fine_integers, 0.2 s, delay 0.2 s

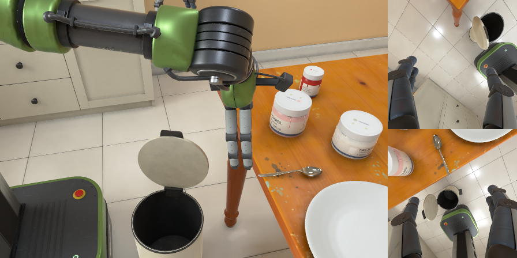R 623 -312 909, 21 0 -98, -40 -91 -8, 126, tips 0 -75 146, 12 74 147, -12 74 147. L 585 227 918, 13 -5 -99, -78 -62 -7, 126, tips 0 75 145, 12 -74 147, -12 -74 147. Camera 439 -723 1312, 15 72 -67, 98 -21 0
62331,-31223,90948,-30148,6509,-3217,12610,0,-7484,14559,1152,7365,14673,-1151,7365,14673,58504,22691,91791,-28138,13666,-2146,12610,0,7520,14542,1151,-7410,14652,-1151,-7410,14652

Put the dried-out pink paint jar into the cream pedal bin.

69509,-23260,90341,-30538,4477,-5187,12610,0,-7483,14560,1152,7360,14675,-1151,7360,14675,58464,22705,91772,-28141,13665,-2165,12610,0,7520,14542,1152,-7410,14652,-1151,-7410,14652
